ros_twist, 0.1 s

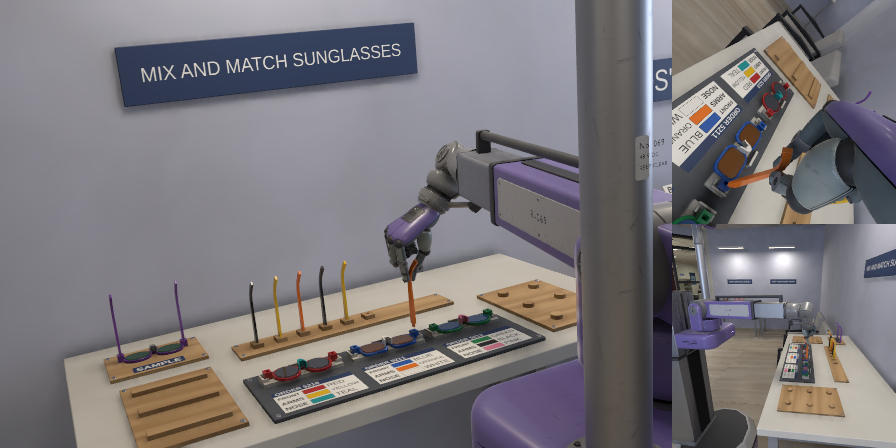R 672 -20 132, 16 1 -99, -2 100 1, 0, tips 14 42 121, 17 55 121, 7 33 71, -8 29 64, -17 31 56. Base. Camera -443 560 534, 91 -36 -22, -39 -92 -10

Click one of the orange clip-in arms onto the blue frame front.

twist: {linear: {x: 0.000, y: 0.000, z: 0.000}, angular: {x: 0.00, y: 0.00, z: 0.00}}
gripper: {position: 0.000}
thumb: {thumb_x: 0.000, thumb_y: 0.000, thumb_z: 0.000}
index: {index_x: 0.000, index_y: 0.000, index_z: 0.000}
middle: {middle_x: 0.000, middle_y: 0.000, middle_z: 0.000}
ring: {ring_x: 0.000, ring_y: 0.000, ring_z: 0.000}
little: {little_x: 0.000, little_y: 0.000, little_z: 0.000}
cmd_vel: {linear: {x: 0.000, y: 0.000}, angular: {z: 0.00}}
